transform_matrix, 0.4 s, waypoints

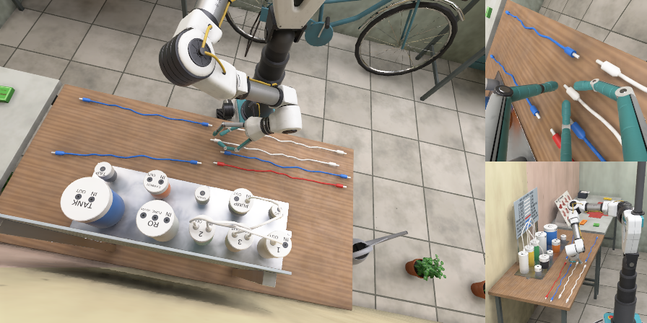R 358 -276 37, -21 -69 -69, 20 66 -72, 30, tips 0 -22 200, 18 10 199, -18 11 199. Base. Camera 808 -358 909, -36 17 -92, 13 98 13
matrix: -0.958 0.197 -0.208 0.358 0.286 0.661 -0.694 -0.276 0.000 -0.724 -0.690 0.037; gripper: 0.030; thumb: 0.000 -0.022 0.200; index: 0.018 0.010 0.199; middle: -0.018 0.011 0.199
base: 0.000 0.000 0.000

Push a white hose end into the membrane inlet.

matrix: -0.958 0.196 -0.208 0.361 0.286 0.655 -0.699 -0.284 -0.001 -0.729 -0.684 0.016; gripper: 0.027; thumb: 0.000 -0.019 0.200; index: 0.016 0.009 0.199; middle: -0.016 0.010 0.199
